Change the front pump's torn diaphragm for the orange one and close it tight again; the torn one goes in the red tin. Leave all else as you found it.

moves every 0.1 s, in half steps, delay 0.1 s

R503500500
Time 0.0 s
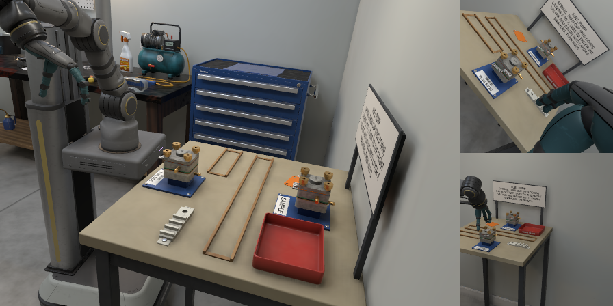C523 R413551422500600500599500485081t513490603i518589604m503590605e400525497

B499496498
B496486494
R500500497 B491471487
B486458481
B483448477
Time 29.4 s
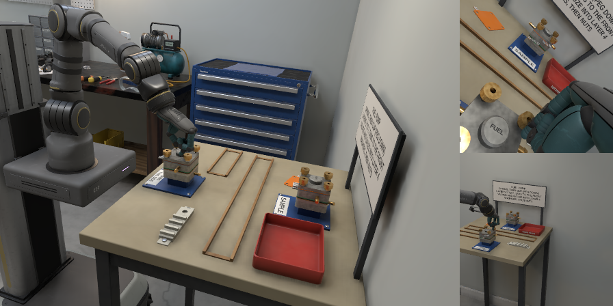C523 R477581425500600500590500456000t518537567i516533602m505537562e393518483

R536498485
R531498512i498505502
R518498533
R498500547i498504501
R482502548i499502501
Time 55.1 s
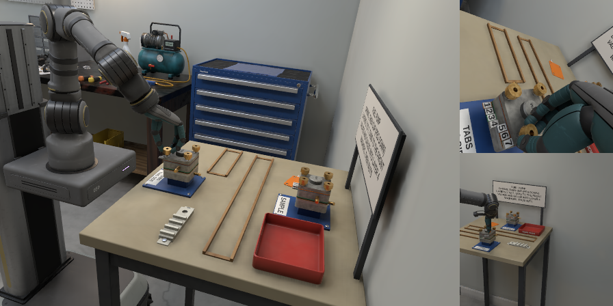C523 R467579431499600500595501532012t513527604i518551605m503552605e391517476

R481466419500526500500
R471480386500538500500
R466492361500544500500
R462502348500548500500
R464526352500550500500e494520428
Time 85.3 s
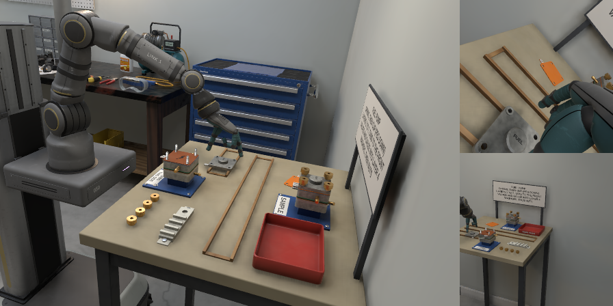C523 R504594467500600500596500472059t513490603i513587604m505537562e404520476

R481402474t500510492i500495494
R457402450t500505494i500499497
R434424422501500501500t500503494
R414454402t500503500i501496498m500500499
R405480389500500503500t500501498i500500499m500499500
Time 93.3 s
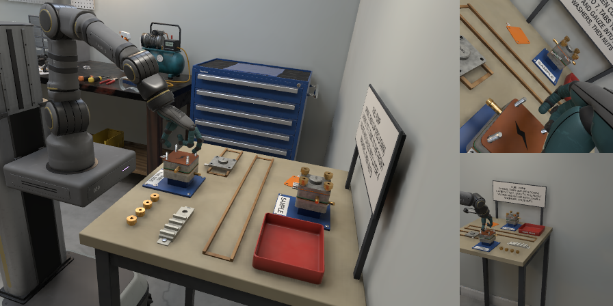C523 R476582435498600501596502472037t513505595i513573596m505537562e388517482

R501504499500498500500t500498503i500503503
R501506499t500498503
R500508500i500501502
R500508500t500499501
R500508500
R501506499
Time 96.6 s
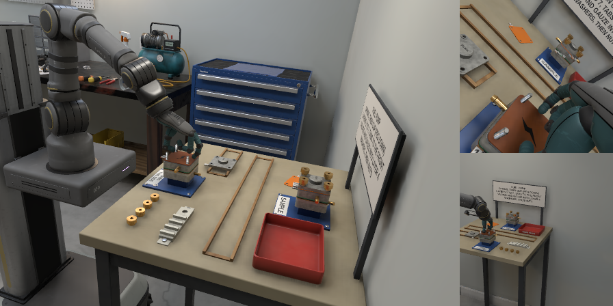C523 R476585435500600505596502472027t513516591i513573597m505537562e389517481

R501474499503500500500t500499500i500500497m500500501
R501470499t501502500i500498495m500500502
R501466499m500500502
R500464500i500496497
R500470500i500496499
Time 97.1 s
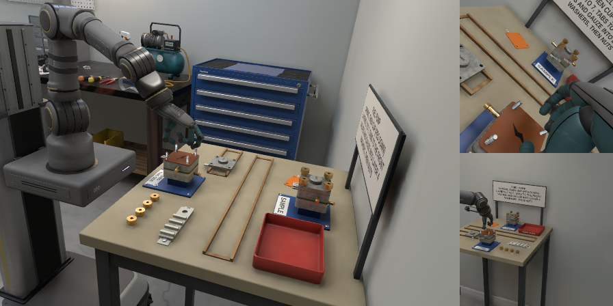C523 R476580435500600507596502472024t514516590i513569592m505537562e388517481

Ri501495500
Rt499496500i500495500
Ri500495500
Ri500495500
Ri501495500
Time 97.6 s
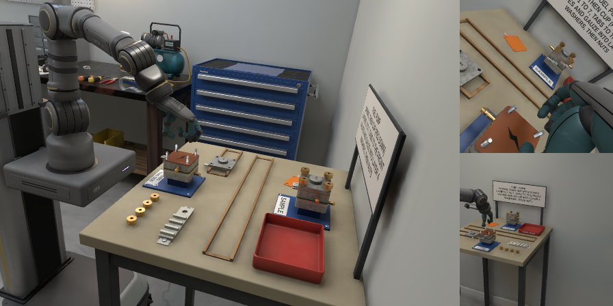C523 R476577435500600507596502472022t513514590i514562591m505537562e387517482

Rt500499500i501495500
Ri501495500
Rt500499500i500495500
Ri500495500
Ri500495500
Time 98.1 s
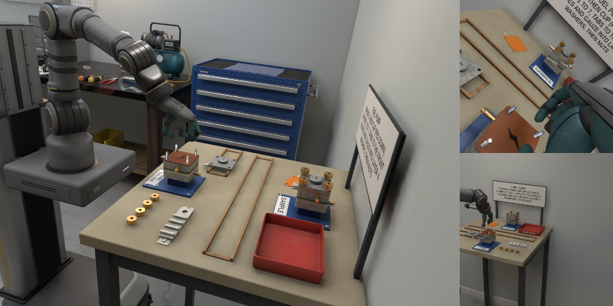C523 R476577435500600507596502472020t513513590i515555591m505537562e387517482

Ri501495500
Rt500499500i501495500
Ri501495500
Ri500495500
Ri500495500
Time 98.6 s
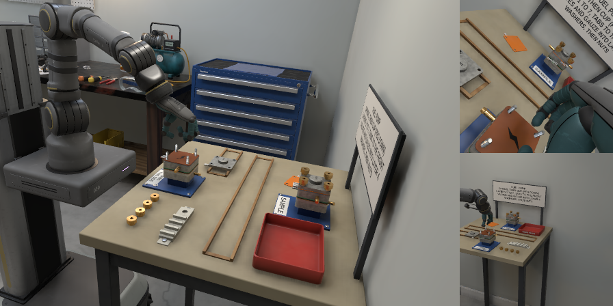C523 R476577435500600507596502472018t513512590i516548592m505537562e387517482

Ri501495500
Rt500502500i500499499
Rt500501500i500498500
Rt501504500i500499500
Rt500504500
Rt500504500
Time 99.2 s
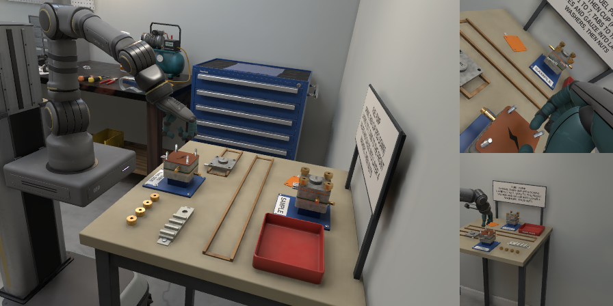C523 R476577435500600507596502472014t513513590i516543592m505537562e387517482

Rt500504500
Rt501505500
Rt501505500
Rt501505500
Rt501505500
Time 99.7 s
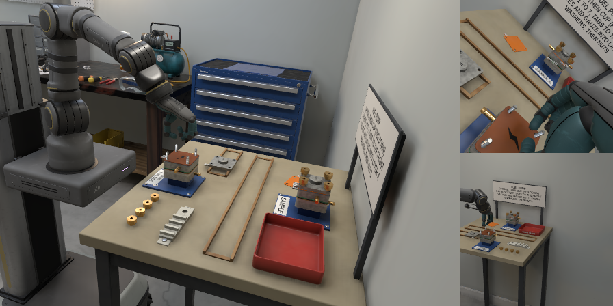C523 R476577435500600507596502472007t514520591i516542592m505537562e387517482

Rt501505500
Rt500503500i498511500
R501504499t499495500i498516500
R501506499497500500500t498489500i497520500
R501510499t497485501i497520500
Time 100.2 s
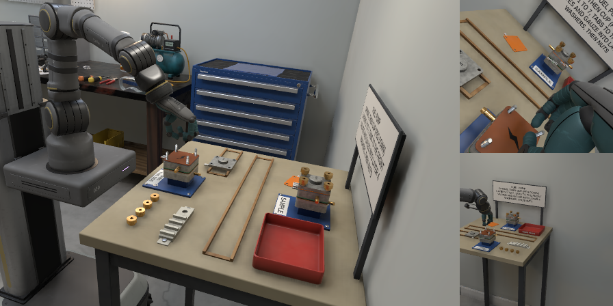C523 R476577435500600507596502472006t515525591i515550592m505537562e387517482

R500510500496500501500t499485504i498517504
R500512500496500501500t499488504
R500514500494500503500
R501514499
R501514499496500501500t500499501
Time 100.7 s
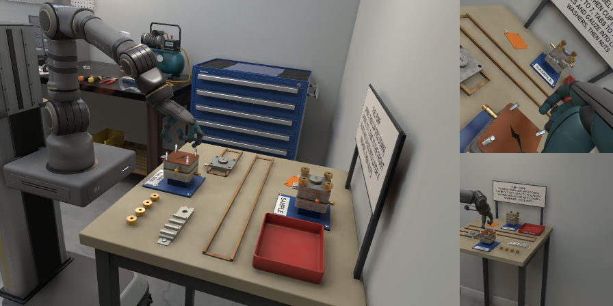C523 R476579435499600505596502472036t512506595i512573596m505537562e387517482

R501514499496500501500
R501512499496500501500
R500512500496500501500
hold
R500506500
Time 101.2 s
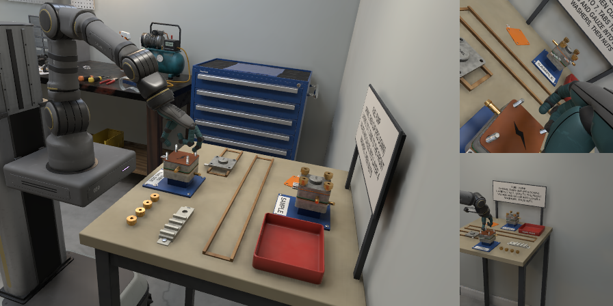C523 R476582435498600502596502472037t512505596i512573596m505537562e388517482

hold
hold
R501500499
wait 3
R501502499t500497503i500504504
R501504499
R501506499t500497503
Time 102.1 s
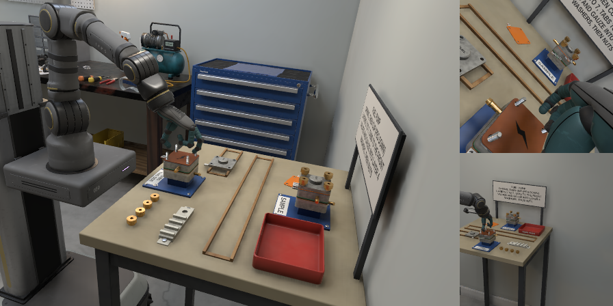C523 R476582435498600501596502472038t512504596i512574597m505537562e388517482

R501506499
R501506499
R501508499
hold
R500508500
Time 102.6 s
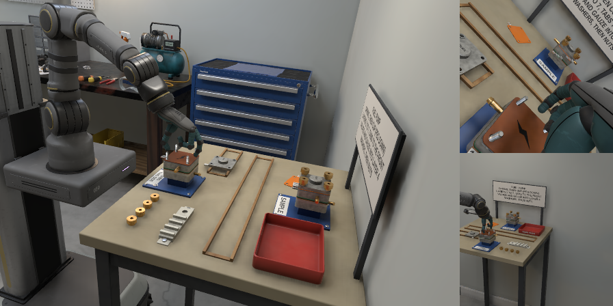C523 R476584435498600501596502472043t512502599i512577600m505537562e388517482

R500508500
R500510500
R501512499
R501512499
hold
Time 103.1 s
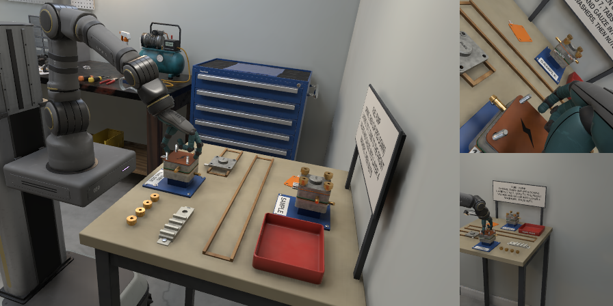C523 R476585435498600501596502472043t512502599i512577600m505537562e388517481

hold
hold
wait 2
R501504499t500504496i500495495
Rt500505494i500495494
R500508500t500505494i500495494
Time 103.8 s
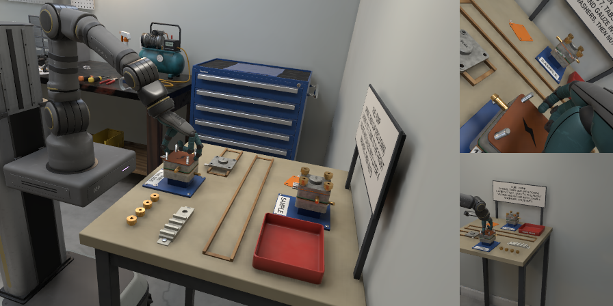C523 R476586435498600501596502472042t512502599i512576599m505537562e388517481

R500508500t500502499i501498501
Rt500503503i501494503m500500498
R501504499m500500497
Rt500505500i501492499
Rm500500497
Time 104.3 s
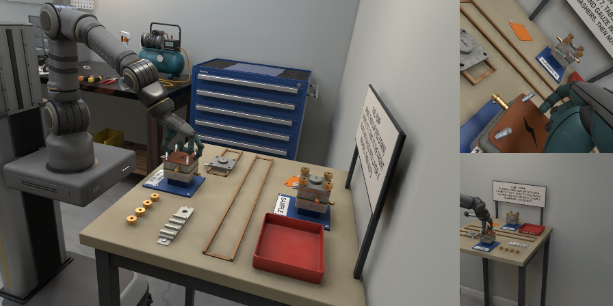C523 R476587435499600501596501472040t513504596i512575596m505537562e389517481

Rm500500497
hold
R500500500503500500500
R501492499504500499500m500500498
R500488497509500497500
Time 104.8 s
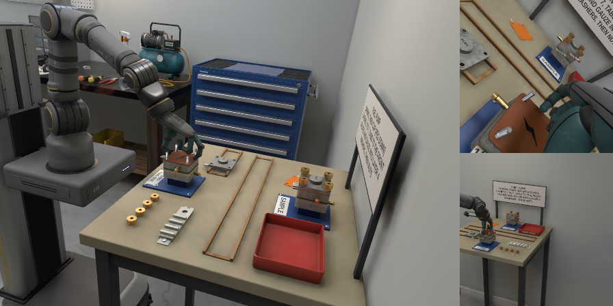C523 R476587435498600501596502472039t513504596i513576595m505537557e389517481

R500482497510500496500
R500480497510500496500
R500478497507500499500
R501474499
R501470499
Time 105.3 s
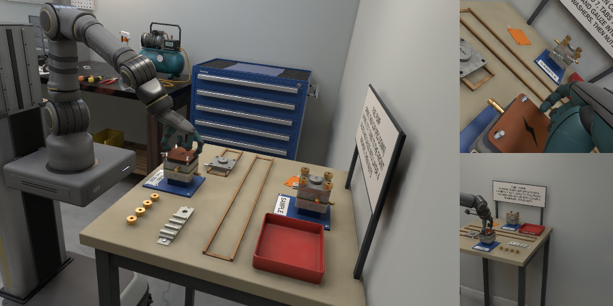C523 R476584435500600506596502472039t513504596i513576595m505537556e389517481

R501464499
R500462500
R500470500
hold
hold
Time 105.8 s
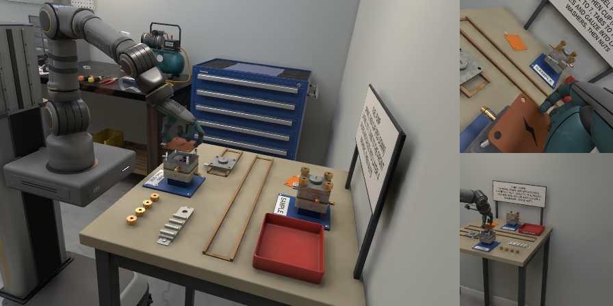C523 R476578435500600507596502472039t513504596i513576595m505537556e388517482

hold
hold
B501500500
B509497500
B523491500
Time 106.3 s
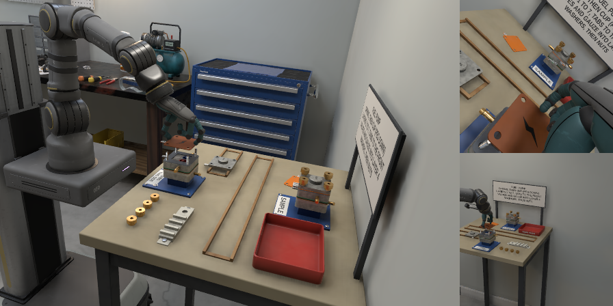C523 R476577435500600507596502472039t513504596i513576595m505537556e388517482

B538485500
B548482500
B550482500
B543484500
B530489501
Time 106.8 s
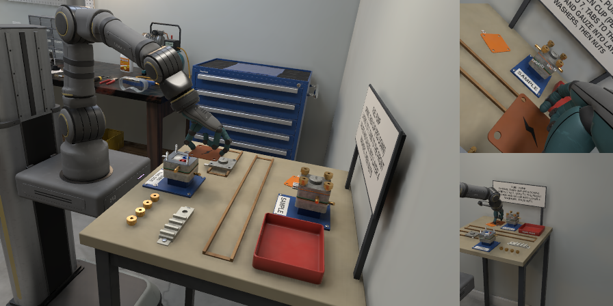C523 R494577422500600507596502472039t513504596i513576595m505537556e403517470

B514495501
hold
hold
hold
hold
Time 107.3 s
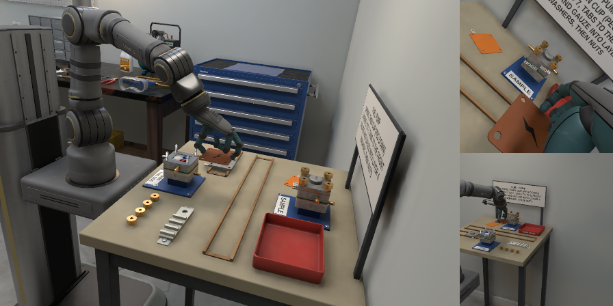C523 R498577419500600507596502472039t513504596i513576595m505537556e410517465

hold
hold
R522498476
R546496450500498500500
R575496417
R596494395
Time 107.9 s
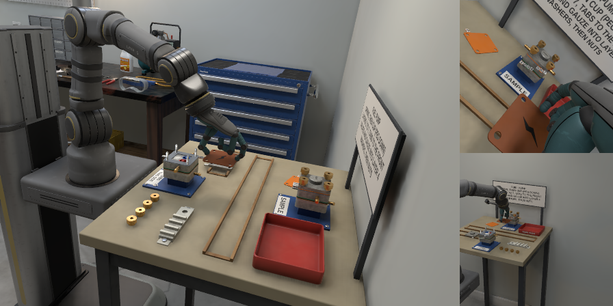C523 R502576415500600507596502473039t513504596i513576595m505537556e412517462

R607494381500498500500
R613494375499496499500
R612504377
R609516382
R598550395499498499500
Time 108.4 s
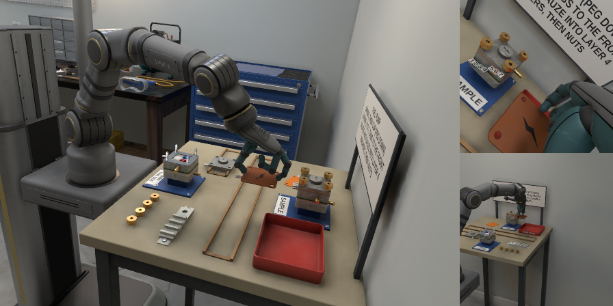C523 R523575392499600507597503475039t513504596i513576595m505537556e433527442

R587586411499498499500
R566606436499496499500
R546606456
R527578477
hold
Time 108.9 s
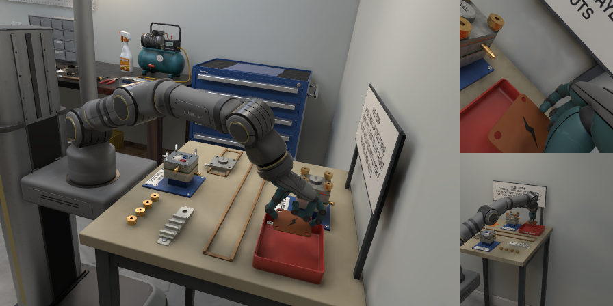C523 R537591377499600507597503477039t513504596i513576595m505537556e451553427

R506518494499500499500
R501504499
hold
hold
hold
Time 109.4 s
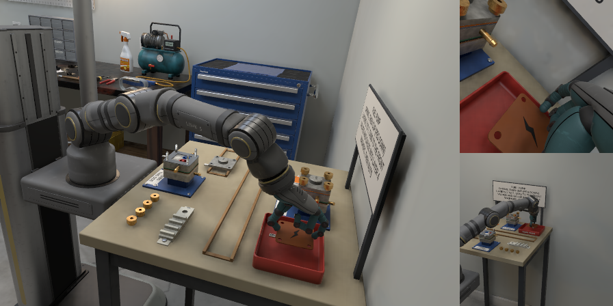C523 R538595376500600507597502477039t513504596i513576595m505537556e452556426

R496526501500502500500
R491548503500504500500
R491558503
R493550501
R497532500
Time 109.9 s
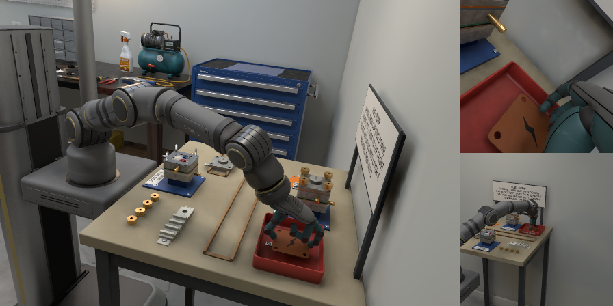C523 R537602376500600507597502475039t513504596i513576595m505537556e451553426

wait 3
Rt499503500i501494500
Rt499501500i500498500
Rt500499501i500501501
Rt500498502i500502502
Rt500498503i500503503
Rt500497504i500503504
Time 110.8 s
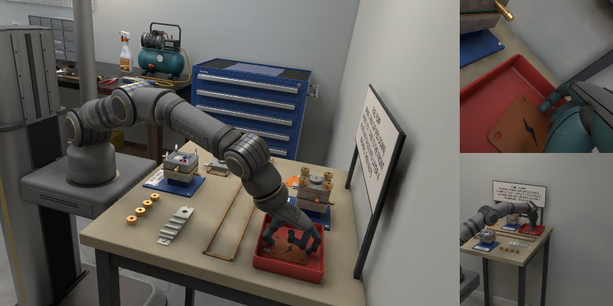C523 R537605376500600507597502475040t513504597i513576596m505537556e450553426

hold
Rt500497502
R499504501t500495501
R497490503t500494501
R494466506500502500500t499494501
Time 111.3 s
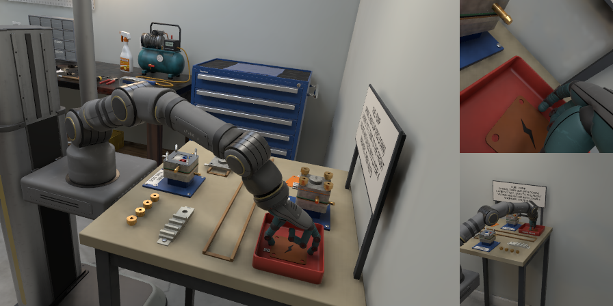C523 R537604376500600506597502475042t513504600i513579600m505537556e450553426

R490428510t500495500
R487390518497506500500t500500499m500500502
R491368539497510500500t501502499i500499501m500500504
R499366565497512500500m500500505
R515388599499514501500m500500504
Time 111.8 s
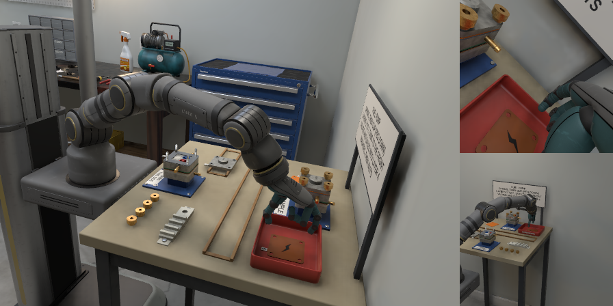C523 R535590379500600506596502473046t513499600i513579600m505537557e448547429

R528418625499516501500i500499500m500500503
R544452644499516501500
R549476652497516500500
R553492657497516503500m500500501
R555498658499516501500
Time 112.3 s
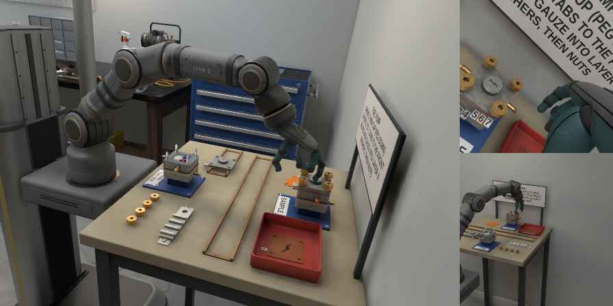C523 R541574402500600504593502463044t513501600i513578601m505537562e447535444

R556500657499516501500
R555502655497516500500
R553520651497516500500
R549546641496516501500
R540584611499516501500
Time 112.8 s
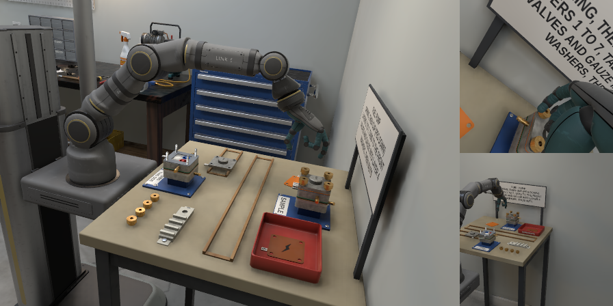C523 R551574430499600503589502454044t513501600i513578601m505537562e452535459

R528614578499516501500
R516622543499512501500
R507608519499510501500
R501572504
R499540499
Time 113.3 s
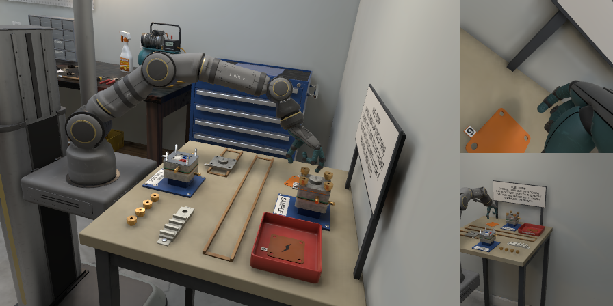C523 R558592448498600501583502445044t513501600i513578601m505537562e457540468

R499514499
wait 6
R499498499
hold
hold
R500516500
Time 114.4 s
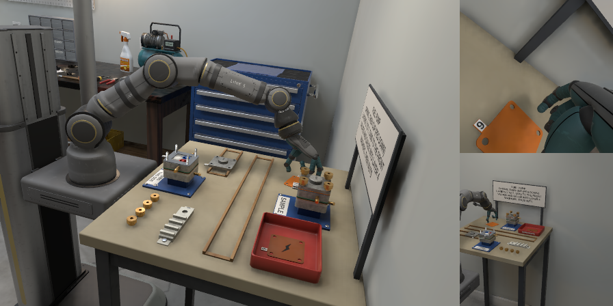C523 R557599449498600501582502443044t513501600i513578601m505537562e458541468

R500532500501500499500
R500542500
R500538500
hold
hold
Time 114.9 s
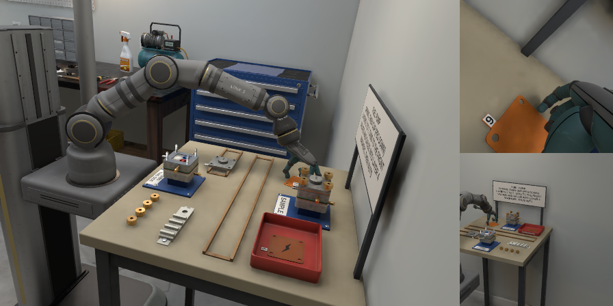C523 R558604449498600501582502443044t513501600i513578601m505537562e458542469

R499510499
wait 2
R499510499t499503497i500497497
R499512499t499505494i500495494
R499512499t499506494i500494494
R499510499t500505494i500494494
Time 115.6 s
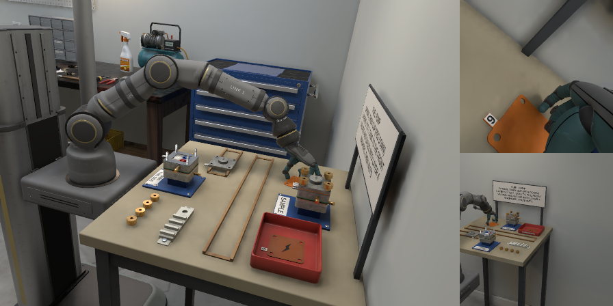C523 R558605449499600501582501443041t513502598i512576598m505537562e459542469

Rt500503500i500497501
Rt500504503i501492502m500500499
Rt500507503i502489502m500500497
hold
R500508500t499508500i501490499m500500497
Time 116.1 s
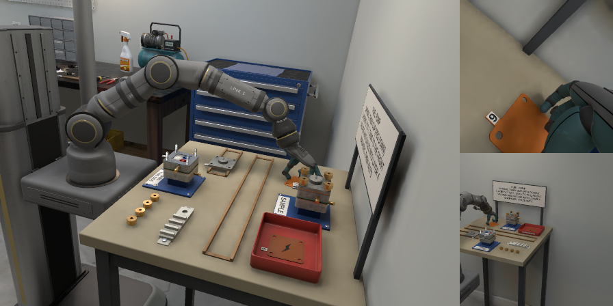C523 R558606449499600501582502443040t513504596i512576595m505537562e459542469

R500506500m500500497
R500500500
R500492500
R500484500m500500497
R500476500
R499468499
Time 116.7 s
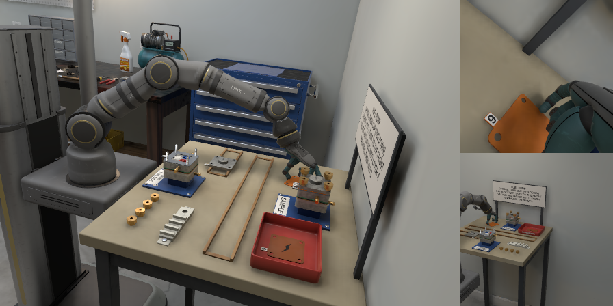C523 R558605449498600502582502443039t513504597i512575596m505537557e459542469

R499464499m500500498
R499462499
R499462499
R499472499m500501499
hold
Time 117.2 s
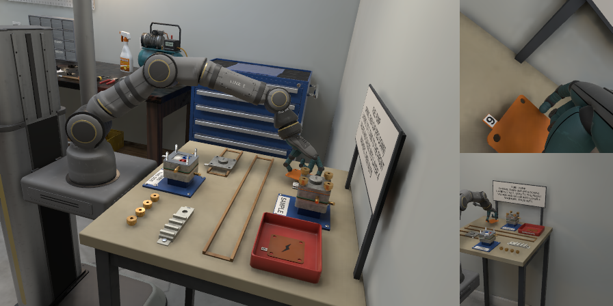C523 R557599449498600501582502443039t512504597i512575596m505537554e458541468

hold
hold
hold
B496500500
B484500500
B468500500
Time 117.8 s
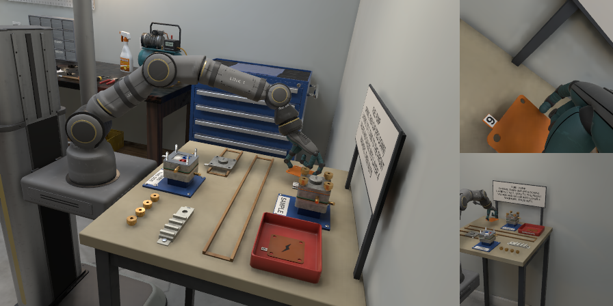C523 R557597449498600501582502443040t512504597i512575596m505538553e457540468

B453500500
B445500500
B444500500
B450500500
B461500500
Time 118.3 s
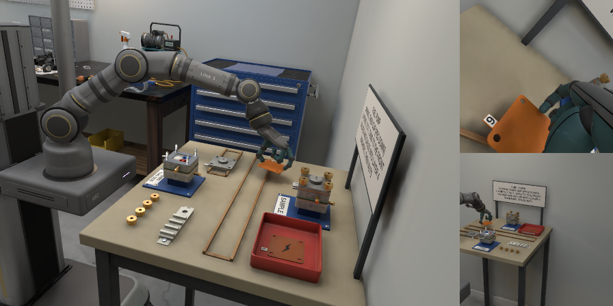C523 R535597456498600501582502443040t512504597i512575596m505538553e435540475

B477500500
hold
hold
hold
hold
